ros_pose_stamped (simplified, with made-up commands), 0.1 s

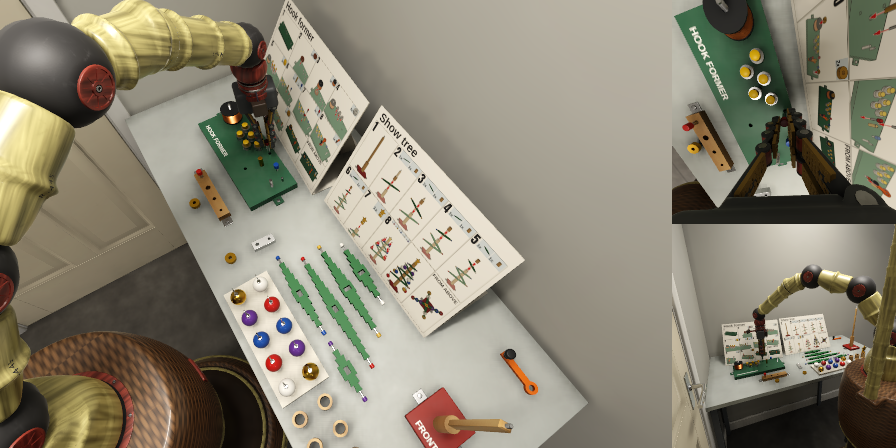R 671 328 86, -1 0 -100, 91 -42 0, 11. Base. Camera 350 -272 877, 32 33 -89, 73 -69 1
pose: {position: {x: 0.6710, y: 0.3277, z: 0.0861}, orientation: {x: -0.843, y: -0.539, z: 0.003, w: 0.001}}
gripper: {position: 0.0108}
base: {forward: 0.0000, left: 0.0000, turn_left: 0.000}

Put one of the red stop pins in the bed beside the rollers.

pose: {position: {x: 0.6733, y: 0.3284, z: 0.0786}, orientation: {x: -0.843, y: -0.538, z: -0.001, w: -0.001}}
gripper: {position: 0.0000}
base: {forward: 0.0000, left: -0.0001, turn_left: 0.000}
